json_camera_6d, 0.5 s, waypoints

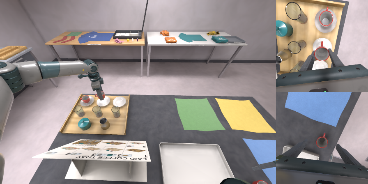R 571 410 431, 1 70 72, 18 71 -69, 128. L -283 29 793, 1 70 71, -24 -69 68, 57. Base. Camera 682, -1 -70 -72
{"right": {"position": [0.571, 0.410, 0.431], "rotation": [0.984, -0.133, 0.121, 0.180, 0.706, -0.685], "gripper": 0.128}, "left": {"position": [-0.283, 0.029, 0.793], "rotation": [-0.970, 0.177, -0.163, -0.241, -0.692, 0.681], "gripper": 0.057}, "base": [0.000, 0.000, 0.000]}

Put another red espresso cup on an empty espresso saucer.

{"right": {"position": [0.571, 0.410, 0.431], "rotation": [0.984, -0.133, 0.121, 0.180, 0.706, -0.685], "gripper": 0.128}, "left": {"position": [-0.287, 0.053, 0.819], "rotation": [-0.986, 0.125, -0.111, -0.167, -0.710, 0.684], "gripper": 0.052}, "base": [0.000, 0.000, 0.000]}
